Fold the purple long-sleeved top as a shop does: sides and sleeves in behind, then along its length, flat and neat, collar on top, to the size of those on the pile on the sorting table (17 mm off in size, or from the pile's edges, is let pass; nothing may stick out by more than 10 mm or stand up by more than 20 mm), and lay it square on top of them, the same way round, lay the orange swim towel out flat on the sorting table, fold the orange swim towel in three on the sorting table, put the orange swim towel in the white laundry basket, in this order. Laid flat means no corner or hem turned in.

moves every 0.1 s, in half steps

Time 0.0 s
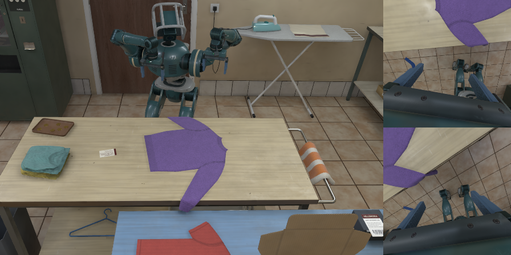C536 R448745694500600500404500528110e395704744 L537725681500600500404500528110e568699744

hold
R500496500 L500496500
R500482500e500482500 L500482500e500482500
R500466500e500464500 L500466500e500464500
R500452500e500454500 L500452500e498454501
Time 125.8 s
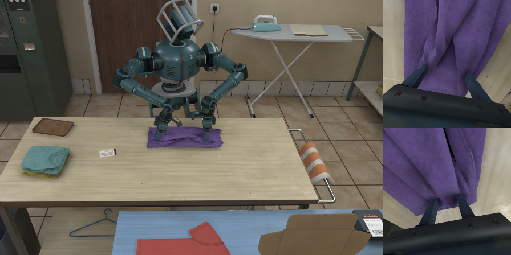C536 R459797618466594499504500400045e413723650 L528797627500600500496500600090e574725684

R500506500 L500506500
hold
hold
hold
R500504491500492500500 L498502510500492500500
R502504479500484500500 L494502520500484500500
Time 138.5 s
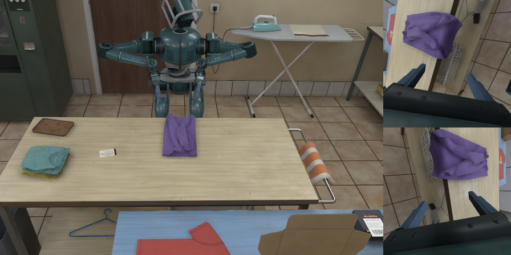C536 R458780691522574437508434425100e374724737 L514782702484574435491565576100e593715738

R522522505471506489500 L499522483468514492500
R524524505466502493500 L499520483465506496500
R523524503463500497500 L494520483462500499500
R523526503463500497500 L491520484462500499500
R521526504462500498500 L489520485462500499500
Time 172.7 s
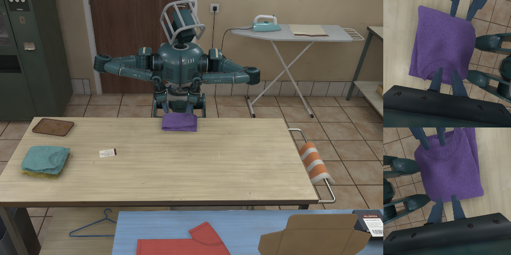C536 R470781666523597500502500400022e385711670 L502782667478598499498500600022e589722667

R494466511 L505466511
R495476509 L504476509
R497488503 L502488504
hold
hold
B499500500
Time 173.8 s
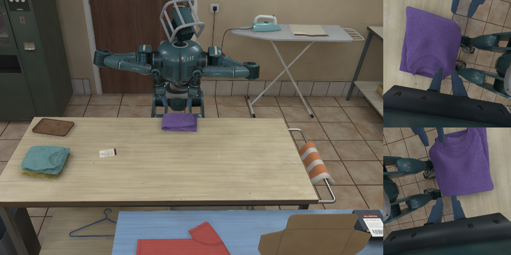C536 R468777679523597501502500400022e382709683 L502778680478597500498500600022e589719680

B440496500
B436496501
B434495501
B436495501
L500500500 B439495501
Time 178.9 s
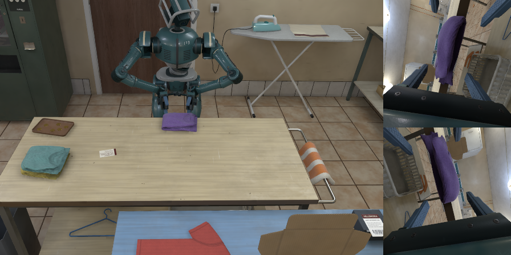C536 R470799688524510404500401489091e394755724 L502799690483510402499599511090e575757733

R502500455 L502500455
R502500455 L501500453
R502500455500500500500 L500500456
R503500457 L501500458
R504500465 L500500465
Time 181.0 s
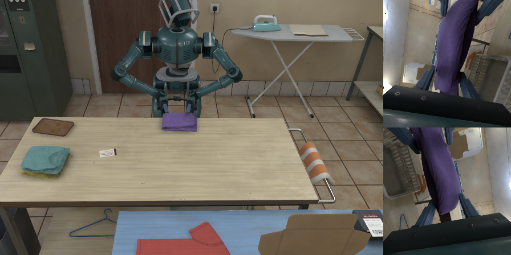C536 R470799674525510404500401489052e394753724 L502799676483510402499599511053e574753731

R500500500500500500493
R500500500500500500493 L500500500500500500493
R500500500500500500493
R500500500500500500493 L500498500500500500493
R500500500500500500493
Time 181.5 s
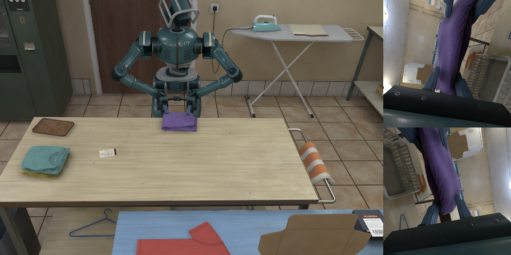C536 R470799674525510404500401489038e394753724 L502799676483510402499599511036e574753731

R500500500500500500493 L500500500500500500493
R500500500500500500493
R500500500500500500493 L500500500500500500493
R500500500500500500493
R500500500500500500493 L500500500500500500493
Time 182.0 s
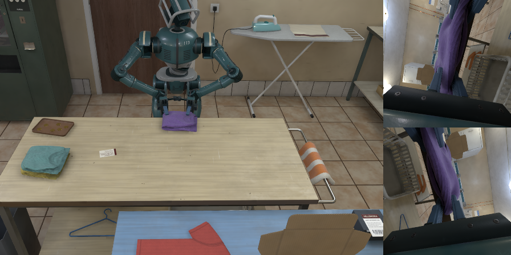C536 R471799674525510404500401490018e394753724 L502799676483510402499599511019e574753731

R500500500500500500493
R500502500500500500493 L500500500500500500494
R500502500500500500494
L502502499500500500495
R500502500500500500496
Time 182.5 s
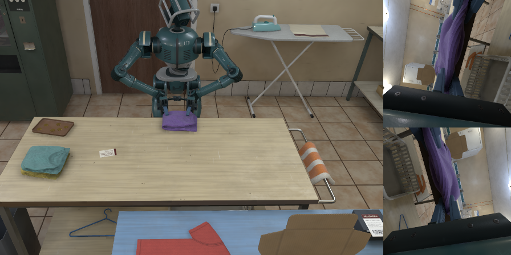C536 R471799674525510404500400490011e394753724 L502799676483510402499599510011e575753731

hold
R500504500503500501497
Re503492497 L500504500502500499496
R499502503 L501502502502500499504
R500500504 L502500504
R499500507 L501500506
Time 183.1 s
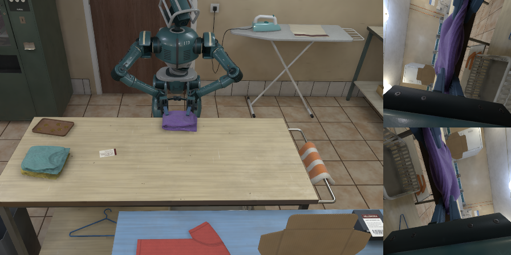C536 R471799675525510404500401490011e394752724 L502799676483510402499599511011e575753731

R499498507500500500497 L500500509
R498498505500500500497 L499498507
R498498505500500500497 L500498504
R499500503500500500497
R498500501500500500497
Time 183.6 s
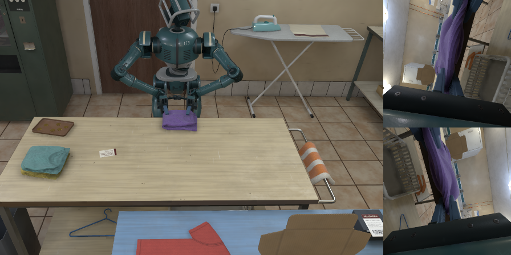C536 R470798676525510404500401490011e394752724 L502798677483511402499599511011e575753732

R500500500500502500497
R500500500500502500497
R500500500500500500497
R500500500500500500497
R500500500500500500497
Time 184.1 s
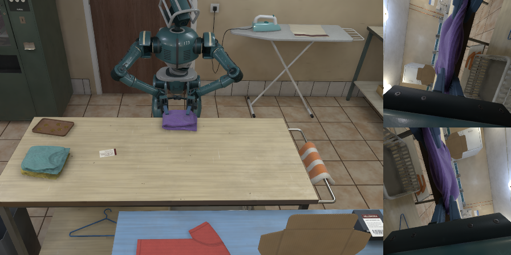C536 R470798676524510404500401490011e394752724 L502798677483511402499599511011e575753732

R500500500500500500497
R498500501500500500497
R500500500502500499497 L501498502
R500494500504500500497 L500492500502500499500
R499484498507500501500 L499484498504500500500
R500472496509500500497 L500474496509500500500
R501466493512500501497 L502468495513500501500
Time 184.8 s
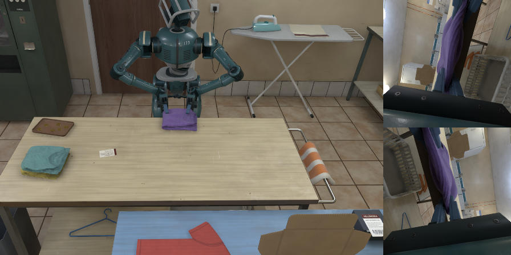C536 R470795676524514404500401485010e393750724 L502795677483514403499599515011e576750732

R501464493513500501497e490460498 L501462493515500500500
R499464494515500500497 L501464493515500500500
R500464491516500502497 L500464491513500501500e506460499
R500464489516500502497 L501466488513500501500e509456500
R499464487514500502497 L501464487515500500500
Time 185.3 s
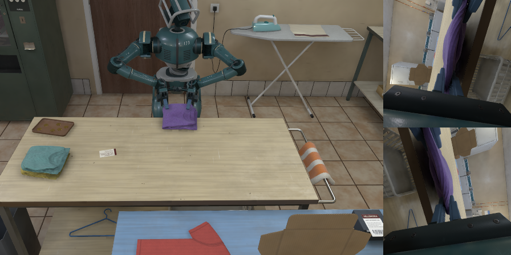C536 R471787674524526407501404473010e389739724 L502787675482525405499597526011e579740732

R501464487515500500497 L501464487518498501500
R501466487515500500497 L501466487516498502500
R500466485516500502497 L502468484515500500500
R501468482516500502497 L503468481515500500500
R502470479516500502497e502456504 L503468481516500502500
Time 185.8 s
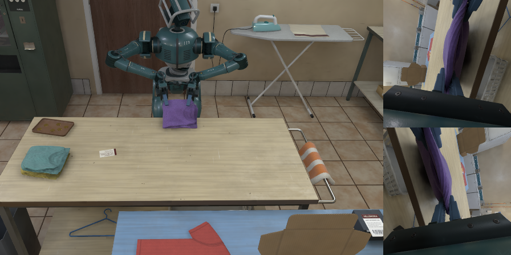C536 R471778670524539411502408460010e387729725 L502778671483539409499592539011e581730733

R500470480515500500497 L502470479516500502500
R500468480516500502497 L502470479515500500500
R500468480516500502497 L500468480517500499500e497458503
R502468479516500502497 L501468482518500501500e493460503
R501468482513500501497 L501468482515500500500e493464503
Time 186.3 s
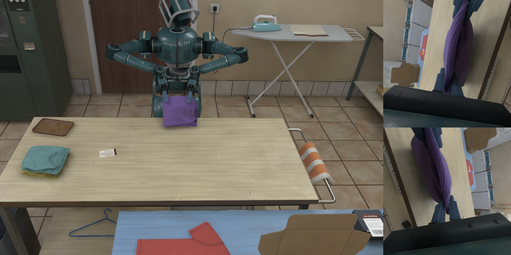C536 R471769664524553418502416446010e388719726 L502769665483553417498584554011e581721734

R501468482513500501497 L503468481513500501500e494466505
R500468480513500501497 L500466480512500501500
R502468479513500499500 L500468480512500501500
R503468481511500500497 L501468482513500501500
R501466482512500501500 L501468482513500501500
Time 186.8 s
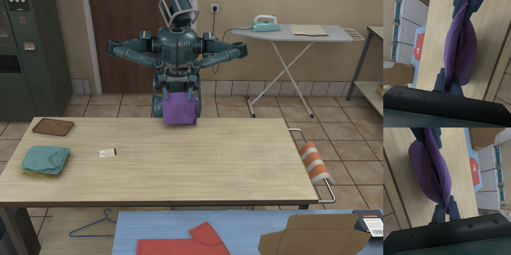C536 R471761659524562425502422437010e390713727 L502761660482562423497577563011e578713735

R500466485512500501500 L502464484512500501500
R500464485513500501500 L502466486511500500500
R501464487512500501500 L501464488511500500500
R501462488507500501500 L500462489509500500500
R500462491506500499500e509478505 L500462491507500501500
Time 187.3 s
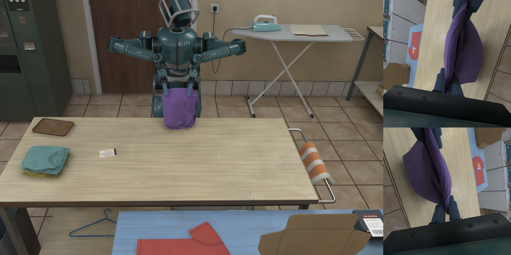C536 R471751655523569431503429430010e393708728 L502751656482569430497571570010e576709735

R499462494506500499497 L500462491506500499500
R499460494504500500500 L501460493506500499500
R500464496505500502500 L500462496506500499500
R500468496504500500500 L501468497504500500500e494482505
R499476498504500500500 L501478497
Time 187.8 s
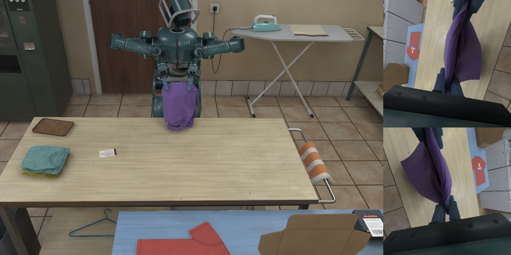C536 R471741653523572435503432426009e395704729 L503741655482572433497567574010e573705735

L500490500
R500496500 L500496500
hold
R500500500
hold
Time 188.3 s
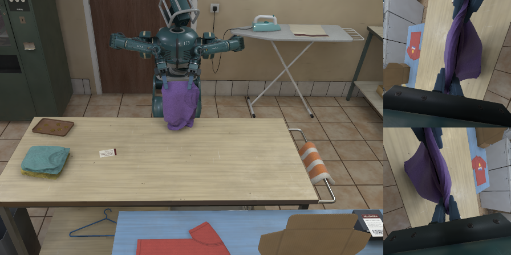C536 R471740653523573435503433426009e395703729 L503740655482572433497567574010e573704735

hold
hold
R499502498 L502500499
hold
L501500497503500501500
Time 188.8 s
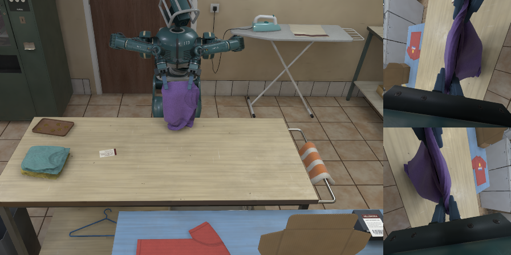C536 R471740653523573435503433426009e395703728 L503740654482572433497567574010e573704735

L500500500
hold
hold
hold
hold
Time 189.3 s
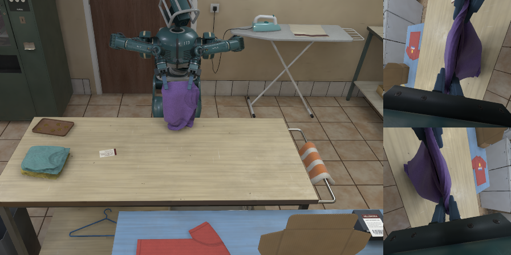C536 R471740653523573435503433426009e395703728 L503740654482573434497567575010e573704735

hold
hold
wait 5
R508492494497500499500 L510492493497500499500
R520482486496500500500 L520484486493500499500
R535474475491500500500 L535474475491500500500
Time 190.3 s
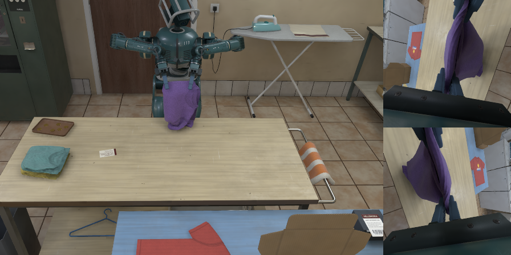C536 R473738652523572434503432427009e397703728 L504738653482571432497568573010e574704736

R543470469487500499500 L542470468489500500500
R546476462487500499500 L547474459487500499500
R548482456487500499500 L548482456487500499500
R549490454487500499500e558500487 L547488453487500499500
R547492453487500499500 L546492451488500499500
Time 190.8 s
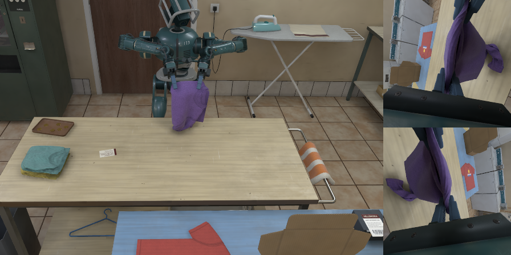C536 R485733641524564426503424435009e411703724 L516733642482563425497576565010e578707737

R543492450488500499500 L543494450488500499500e504510498
R539494450488500499500 L540494451489500500500e503512497
R531496457491500500500 L532498459489500500500e500510496
R524498470493500499500 L524500470
R512498483 L512498483496500500500
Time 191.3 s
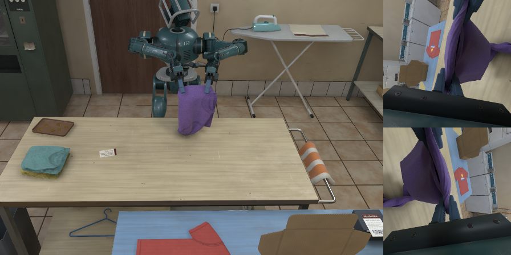C536 R494732630524558422503419441009e424706721 L525732632482557420498581558010e578710736

R502498495
hold
R500500500498500501500
hold
hold
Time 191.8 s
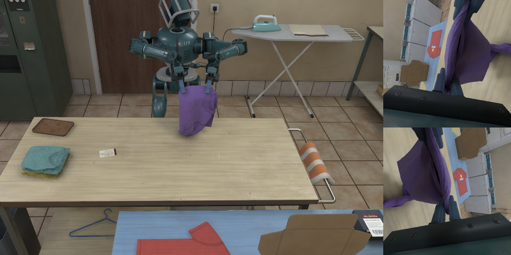C536 R495732629524556421503418443009e425707721 L526732630482556419498582558010e578710736

hold
hold
R500498500
L498498501
hold
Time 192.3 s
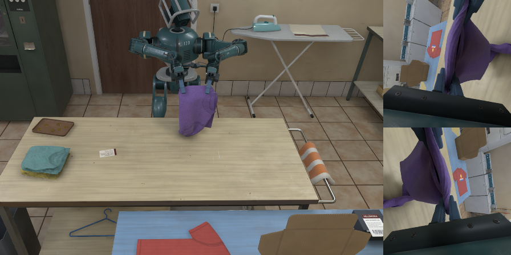C536 R495732629524556421502418443009e425707721 L526732630482556419498582558010e578710736

R501498502
hold
hold
hold
hold
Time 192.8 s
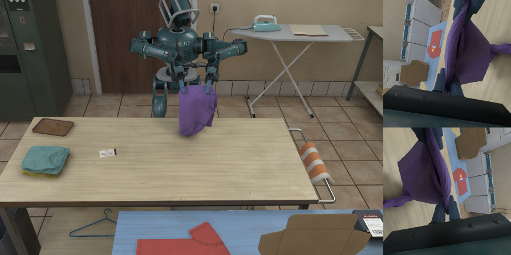C536 R495732629524556421502418443009e425706721 L526732630482556419498582558010e578710736

B503501500
B512506500
B526512500
R502504495 B539519499
B548523499
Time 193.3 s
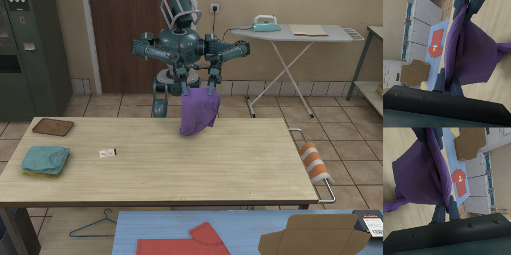C536 R498731623524556421502418443009e430706712 L529731624482556419498582557010e583710727

B551524499
B547522500
B538518500
B524512500
B510505500
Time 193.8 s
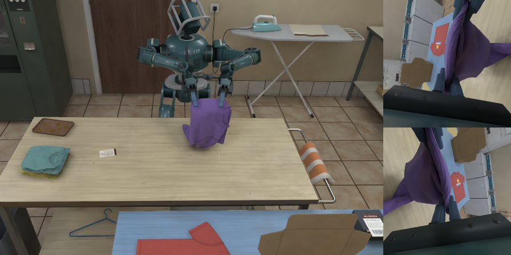C536 R511732598524557421502418442009e441707691 L542732599482556420498582558010e594710705

hold
hold
hold
hold
hold
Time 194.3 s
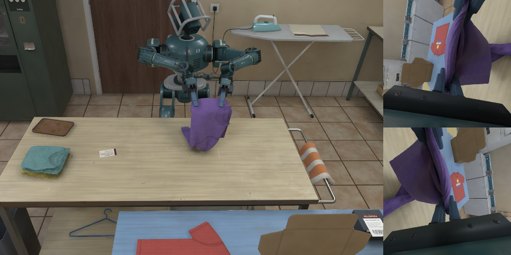C536 R511732598524556421502418443009e441706691 L542732600482556419498582558010e594710705

hold
hold
hold
hold
hold
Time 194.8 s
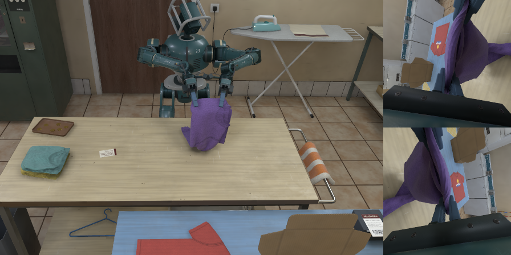C536 R511732598524556421502418443009e441706690 L542732599482556419498582558010e594710705

hold
hold
hold
hold
hold
